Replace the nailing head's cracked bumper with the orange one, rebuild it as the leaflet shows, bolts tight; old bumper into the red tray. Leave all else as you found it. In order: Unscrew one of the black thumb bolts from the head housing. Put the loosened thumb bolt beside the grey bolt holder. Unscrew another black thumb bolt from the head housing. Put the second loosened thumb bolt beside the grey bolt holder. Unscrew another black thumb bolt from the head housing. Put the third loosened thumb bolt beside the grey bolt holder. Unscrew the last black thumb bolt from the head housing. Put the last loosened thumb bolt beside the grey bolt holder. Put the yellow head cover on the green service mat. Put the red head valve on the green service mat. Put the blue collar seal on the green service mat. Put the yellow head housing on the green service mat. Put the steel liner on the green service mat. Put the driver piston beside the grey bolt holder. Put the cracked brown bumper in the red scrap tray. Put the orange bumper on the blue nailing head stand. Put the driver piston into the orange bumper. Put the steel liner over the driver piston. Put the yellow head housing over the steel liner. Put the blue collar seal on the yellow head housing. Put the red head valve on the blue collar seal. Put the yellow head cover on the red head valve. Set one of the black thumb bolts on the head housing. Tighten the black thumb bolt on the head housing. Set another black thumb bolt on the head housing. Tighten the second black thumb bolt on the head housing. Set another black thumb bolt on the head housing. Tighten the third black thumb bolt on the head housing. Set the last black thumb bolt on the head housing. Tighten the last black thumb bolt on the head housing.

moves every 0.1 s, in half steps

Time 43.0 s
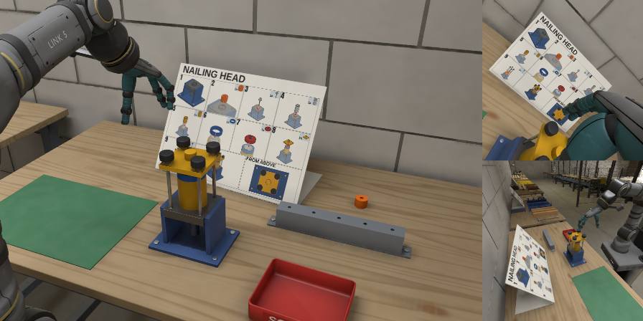C528 R461580441500600500559500580081t513490603i518589604m503590605e433553344

R503500500
R503496500
R503486500e500486500
R501470501e500470500
R501454501e500454500
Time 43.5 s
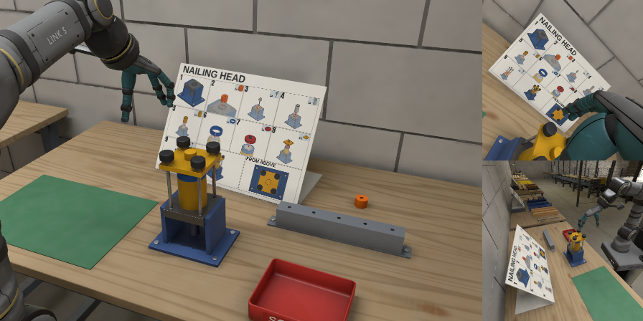C528 R462577441500600500559500580081t513490603i518589604m503590605e433551344

R500442500e501448501
R501436499e500448503
R503440500e500448503
R503446500e500448500
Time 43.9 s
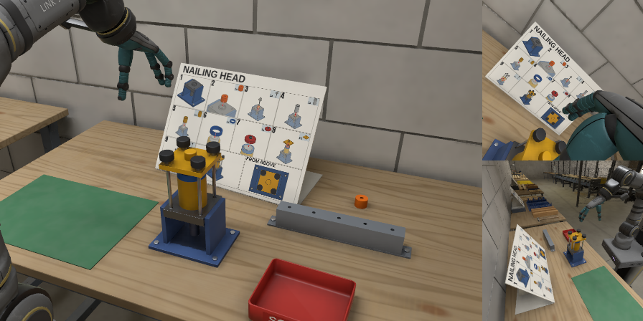C528 R461567441500600500559500581081t513490603i518589604m503590605e433542344

R503446500e500448500
R501450499e500448500
R503450500e500448500
R501450501e500448500
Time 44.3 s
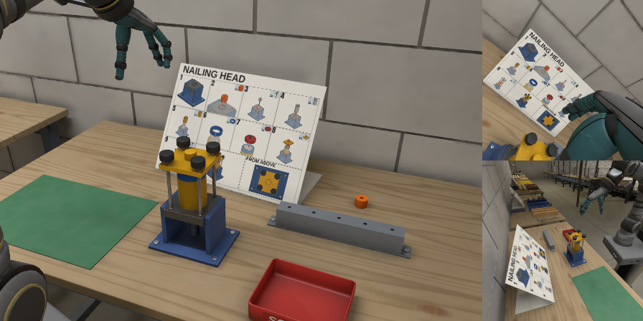C528 R461558441500600500559500581081t513490603i518589604m503590605e433533344

R501446501e500448500
R503446500e500448500
R503448500e500448500
R503452500e499448499
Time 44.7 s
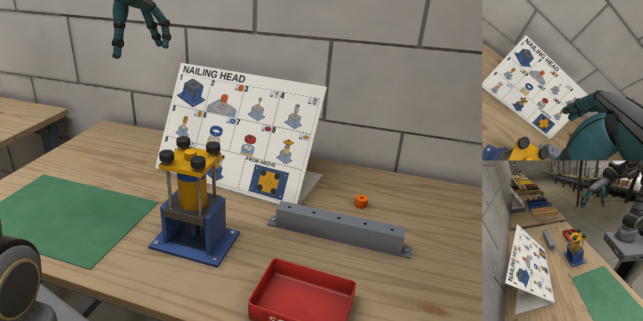C528 R461549441500600500559500581081t513490603i518589604m503590605e433524345

R503462500e498448496
R501476499e498462496
hold
hold
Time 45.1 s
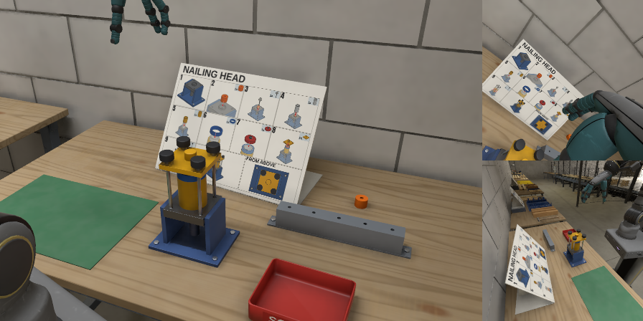C528 R461544441500600500559500580081t513490603i518589604m503590605e433517344

hold
B500499501
B501490509
R503498500 B503476523
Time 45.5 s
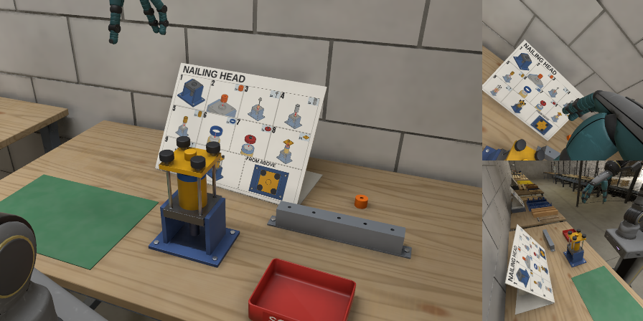C528 R461544441501600500558500582081t513490603i518589604m503590605e434517343

B506461537
B508450547
B510443553
B510443555
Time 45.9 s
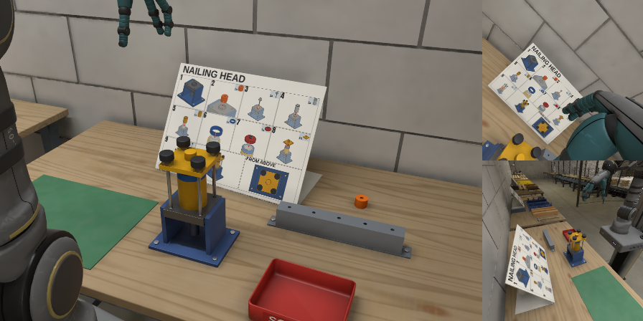C528 R466544435500600500546500589081t513490603i518589604m503590605e450517336

B509448550
B507458540
B504472527
hold
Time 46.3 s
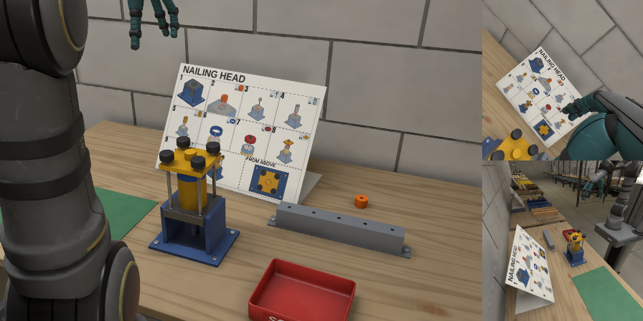C528 R469544432500600500537500593081t513490603i518589604m503590605e465517331

hold
hold
hold
hold
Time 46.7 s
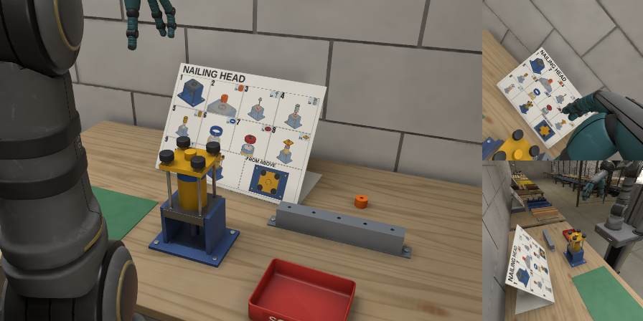C528 R468544432500600500537500593081t513490603i518589604m503590605e465517331

hold
hold
hold
hold
Ri501500500m501500500
Ri502500500
Rm502500500
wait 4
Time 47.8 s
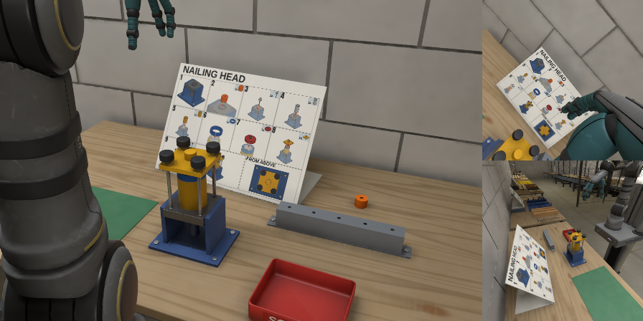C528 R468544432500600500537500593081t513490603i520589604m505590605e465517331

R503522501t500503501i500494501m500497500
R504548502t500508501i500488501m500491500
R507588503500498500500t500511501i500486501m500488500
R508616505t500512500i500488500m500488500
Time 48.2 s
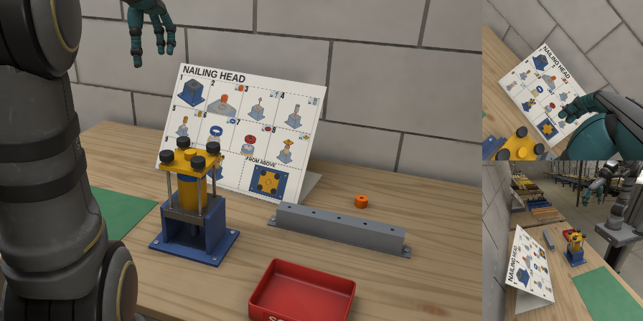C528 R469553433500600500537500593067t513499605i520576606m505580605e465517330

R510640505t500511500i500490500m500488500
R510648505500498500500t500510500i500496500m500490500
R510650505500496500500t500506500i500497500m500495500
R508642505t500505500i500498500
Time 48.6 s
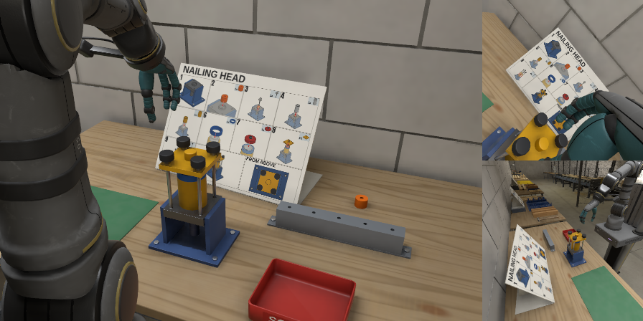C528 R470579434501600500535500594048t513509605i520569606m505570605e465517331

R507616503t501519498i500490499m500492499
R506584501t500504500i500498500m500497500
R504546500t500497500i500502500m500499500
Rm500503500
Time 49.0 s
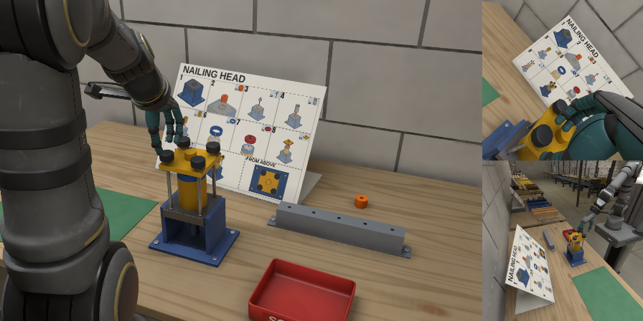C528 R471593434500600500535500594040t513514604i520567605m505566605e465517335

R503504501
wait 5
R503498501
hold
hold
hold
R501500502498514501500t500504500i500497500m500498500
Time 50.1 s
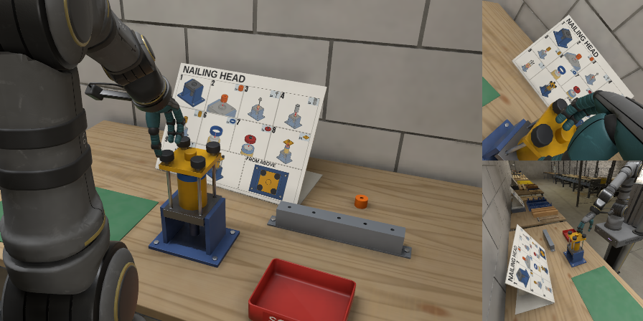C528 R471593434500600500535500594045t513511605i520568605m505568605e465517335

R502502503498532501500t500506500i500495500m500495500
R501504506500560500500
R500504507500582500500t500501500i500499500m500500501
R499504510502600499500t501512498i500494499m500495499
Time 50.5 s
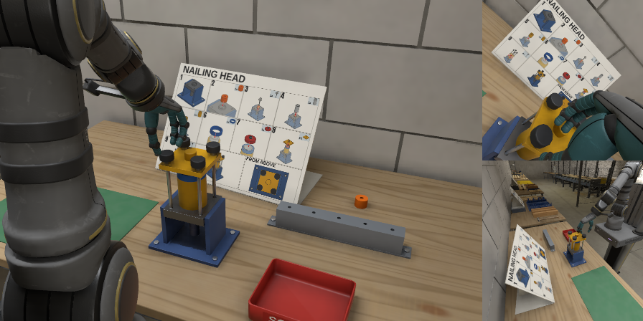C528 R471593434500600499555501584036t513516605i520564605m505564605e465518340

R499504510502610499500t500501500i500498500m500498500
R497504511502612499500t500511498i500494499m500494498
R498506508500612500500t499496500i500501500m500501500
R500516507500604500500
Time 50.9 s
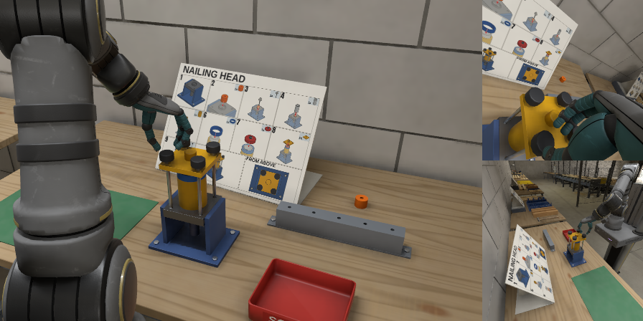C528 R470594436499600500596501526024t513523603i520559605m505560604e463522354

R500526504499594498500t500494501m500502501
R501532502499574498500
R500528500499554498500
R502520499500530500500
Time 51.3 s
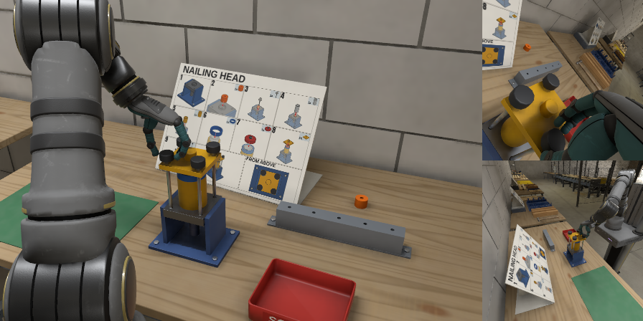C528 R470599437500600500598500478032t513517604i520562605m505562605e461528367

hold
hold
hold
Rt500503500i500498500m500498500
R502498499t500506500i500496500m500495500
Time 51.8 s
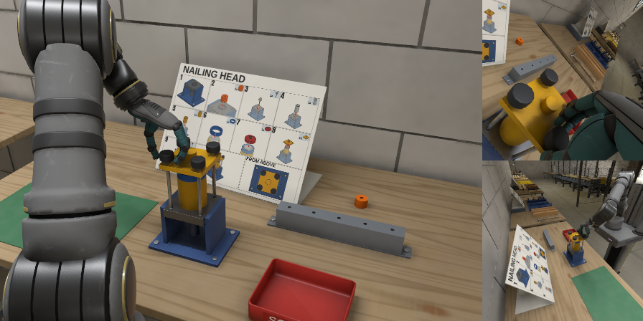C528 R470600437500600500596500473032t513517604i520561605m505562605e461529369

hold
Rt500505500i500496500m500495500
R502498499500498500500t500499500i500496500m500495500
Ri500496500m500499500
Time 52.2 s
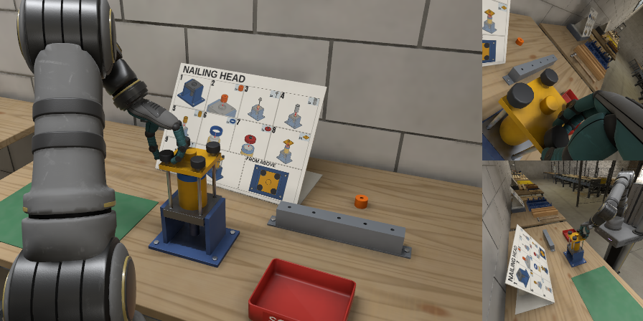C528 R470600437500600500596500473024t513520605i520557605m505557605e461529368

R502500499500494500500t500507499i500499500m500497499
R500500500500490500500t502522494i499493498m499492497
R500500500500482500500t503533487i498487496m499486494
R502500499500478500500t504534484i498485494m499484492
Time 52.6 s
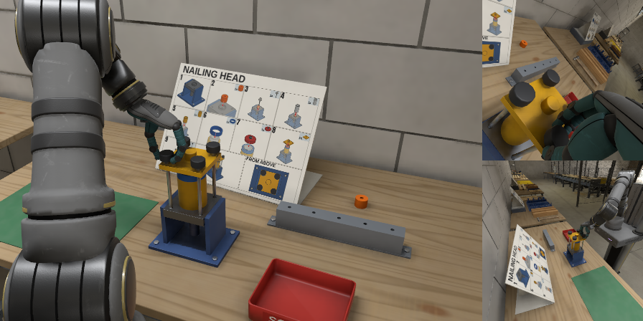C528 R470600437500600500598500478020t513523604i520556605m505556605e461529367

R504498500500472500500t503533484i498483494m500483492
R504498500500468500500
R504498500500464500500t501532485m500484493
R504498502500462500500
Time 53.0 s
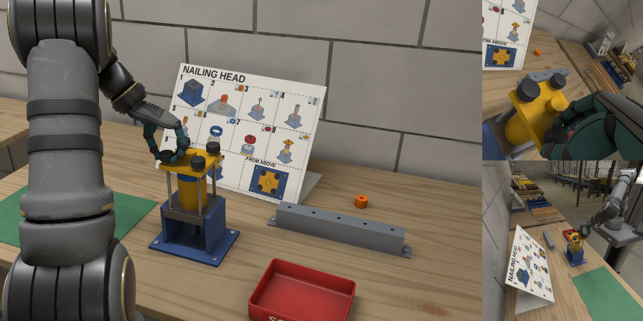C528 R470600436500600500600500496019t517524604i520556605m505554605e461526363

R504498502500460500500
R504498502500460500500
R504498502501458502500t496533485m500486494
R502498503500458500500
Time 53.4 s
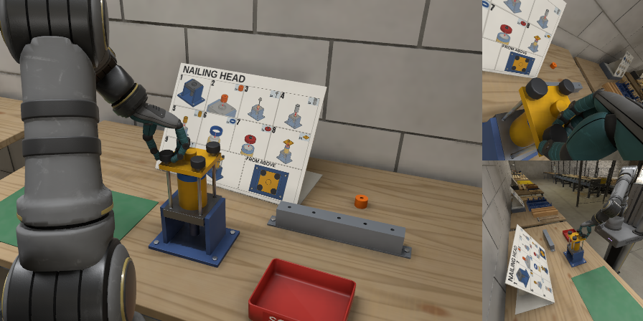C528 R470600436500600500598500519018t521524604i520556605m504552604e462523358

R502498503500458500500t492533485i498483494m500488495
R503498505500456500500
R503498505501454502500
R502498503501454502500t490532484m501488494
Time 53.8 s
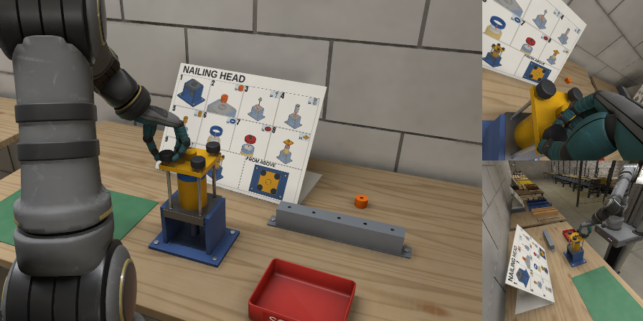C528 R470600436500600500591500542017t521524604i520556605m504552605e463521353

R502500503500466500500
Rt490533484
hold
Rt499532485i497485495m498483493
